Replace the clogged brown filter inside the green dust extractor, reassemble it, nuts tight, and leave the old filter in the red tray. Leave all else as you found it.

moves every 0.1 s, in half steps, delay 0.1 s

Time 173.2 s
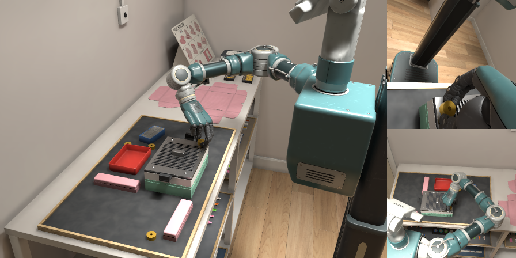C529 R510658522500600499571499430018t515530624i524562625m506563624r490542556l478541552e563602566

R503498497503498500500t500503500i500499500m500499500r500501500
R503496497503532500500t500499500i500501500m500501500r500499500
R503496497501574501500t500499500i500502500m500502500r500499500
R502496496501604501500t500499500i500503500m500502500e584494528
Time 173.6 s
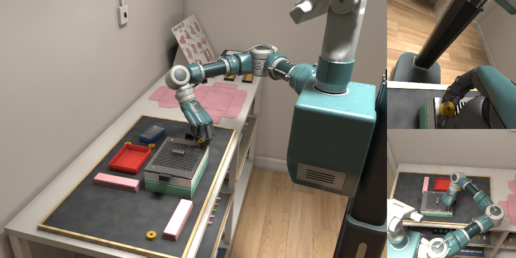C529 R510657522500600500554500416022t514526625i524563625m506564625r490541556l478541552e568602568

R503496497500618500500t501499500i500503500m500503500
R500496497500620500500t501495499i500507500m500507500r500500502l500499502
R499498496501616501500t501492499i500509500m500508500l500499504
R499498496501610501500t500494500r500499506l500499503e589486507
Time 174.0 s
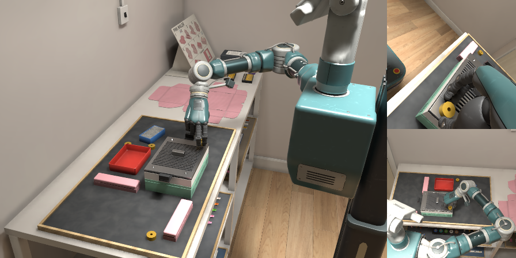C529 R510657522501600501471501404033t515522624i524570625m506571625r490541558l478540553e589601573

R499498496501598501500r500499504l501498503
R497498497500586503500m500502500l501498503
R499498499500580503500m500501500r500500502l501499503
R500496500501578501500r500500502
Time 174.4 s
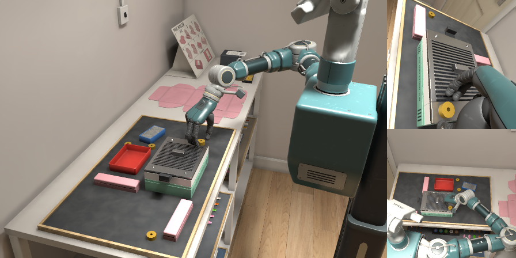C529 R510657522501600500422501438040t515519625i524574625m506574625r490540562l479538557e599599573

R500498500501578501500r500500502
R500500500500578500500r500500502l500500501
R499500499500584500500r500500502
R500498497501592501500l500501501e455542499
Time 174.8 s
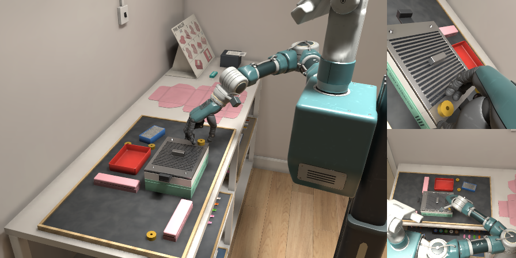C529 R510657523501600500400501500040t515519625i524574625m506574625r490540565l478538559e599600573

R502500496501600501500t500506500i500495500m500495500
R503502497500612500500
R500502497501618501500t500506500i500495500m500495500
R502506496503620500500t500505500i500495500m500495500e367524466
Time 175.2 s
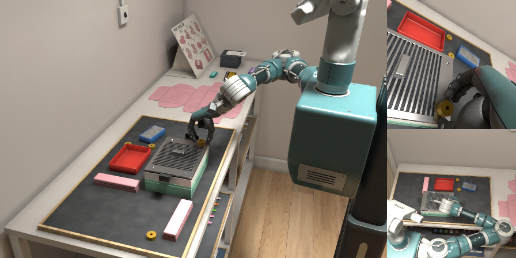C529 R510657523500600499431501572030t515524625i524569625m506570625r490540566l478539559e578609570

R502506496503596497500t500505500i500495500m500495500e393504466
R502500496503550497500t500505500i500495500m500495500
Rt500505500i500495500m500495500
R504500499t500500499i500495500m499500500
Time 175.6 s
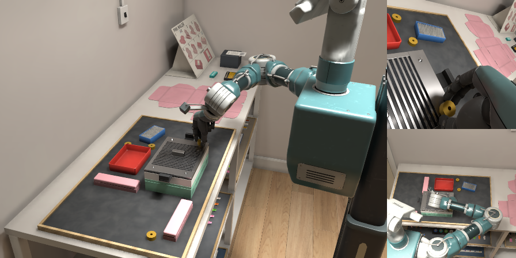C529 R510658522500600500469500595021t515529625i524564626m506565626r490540566l478539559e564610566

Rt500504498i500498499m500499499
R500500497500478500500t500512496i499496498m500496498r500500498l501500498e519470512
R501498499500432500500t501518495i498494497m500493497r500500497e570452530
R503496500499396499500t500513497i499495499m500495499l501500497
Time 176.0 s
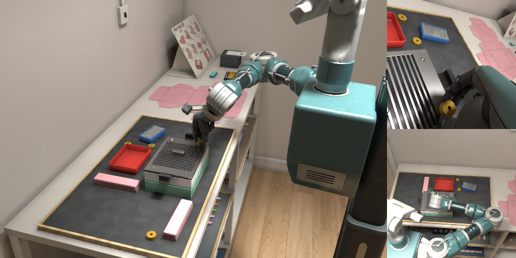C529 R510658522500600500448500585018t515529624i524563625m506563625r490540564l479539558e570605569

R500496500500384500500t501514496i499494498m500495498r500500497
R499496499500388500500t500516496i499492498m500493498r500500497l500500498
R499496499500400500500t499517495m500493497l500500498
R497496500499408501500r500500497l500500498
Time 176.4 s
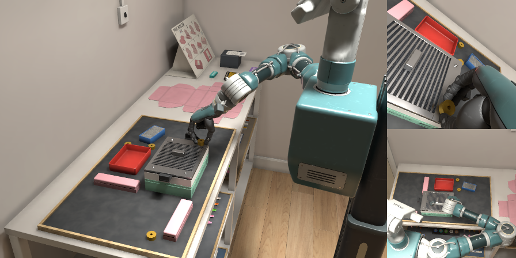C529 R510657522502600500402502521018t516531624i524563625m506564625r490540561l479540555e594602573

R499496499499412501500l500501498
R497496497499416501500t501516495r500501497l500501498
R499498496499420501500
R502498496499420501500r500501498l500501498
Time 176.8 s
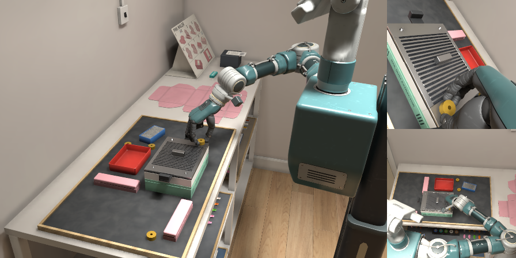C529 R510657522501600501409502459018t515530624i524563625m506564625r490541558l478541553e601600573

R502498496499420501500
R502500496497420500500
R502500496499410499500r499501499
R503500497500394500500e428524497
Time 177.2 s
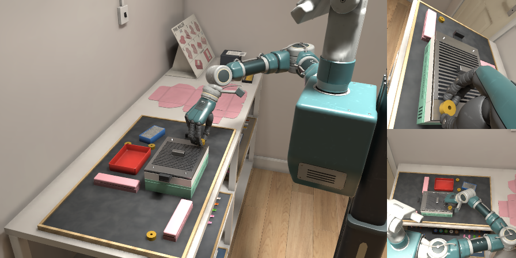C529 R510657523501600501450501414018t515530624i524563625m506564625r490541557l478541551e594602573

R503500497499382501500
R503500497497380500500m499492497r500502499
R503500497499404499500
R503500497501440499500
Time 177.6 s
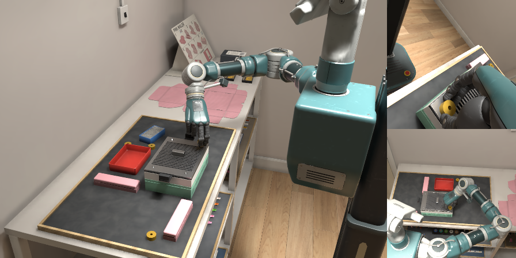C529 R510658523500600499529499404018t515530624i524563625m506563625r490543556l478541551e575606570

R503496497501470499500
R503492497
R503492497
R503494497501500501500
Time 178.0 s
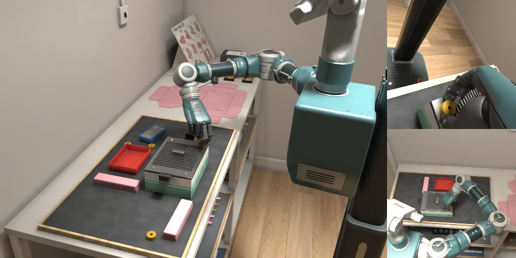C529 R510656522501600499541499409018t515530624i524563625m506563625r490543556l478541551e572607569

hold
hold
hold
hold
R500484500501502499500
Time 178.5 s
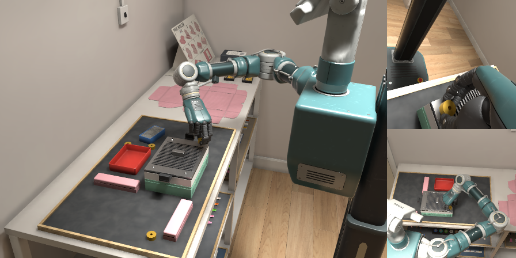C529 R510656523500600499541499409018t515530624i524563625m506563625r490543556l478541551e572606569

R496468507501508499500
R485466525501524501500e517480506
R476472545501540501500
R467484564500554500500t503517495
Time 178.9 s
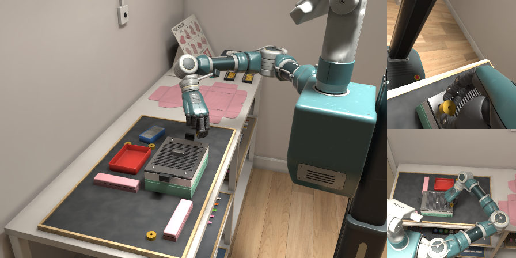C529 R508651527500600500529500404018t515530624i524563625m506563625r490543556l478541551e573604570

R460494577500564500500
R458506581500568500500
R458514581501568501500e524498505
R458524578501568501500
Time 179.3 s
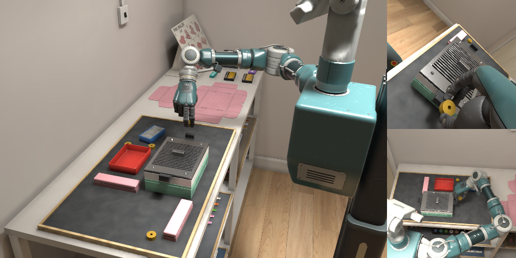C529 R498651546501600499476500403017t516531624i524563625m506563625r490543556l478541551e580603571

R458532578501568501500
R458538578503568500500
R458538578503568500500
R458538578501566501500e499508499
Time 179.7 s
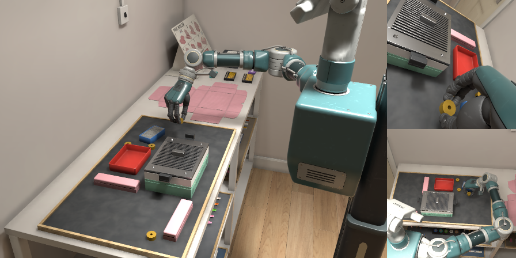C529 R488659564501600500431500428017t516531624i524563625m506563625r490543556l478541551e582605572

R458538578501566501500e490504498
R460534574503564500500
R461532567503560500500t501516495i498491497
R466530560501554501500
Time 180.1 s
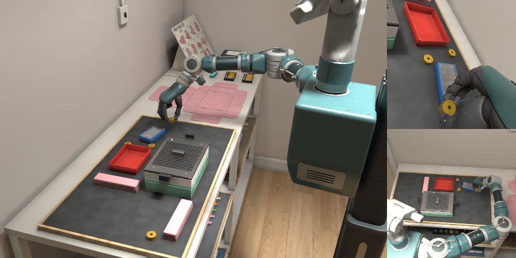C529 R481666580501600499407501463017t516531624i524563625m506563625r490543556l478541551e580606571

R470530553501548501500
R475532543503540500500
R479534531503530500500
R488534517503518500500
